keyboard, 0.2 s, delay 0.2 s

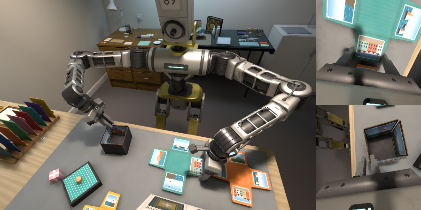R -262 536 464, 47 88 -3, -11 2 -99, 14. L 139 610 280, -22 97 6, 27 0 96, 79. Base. Camera 634, -5 68 73, 100 7 0

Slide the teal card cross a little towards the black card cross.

L> a7 w8 x7
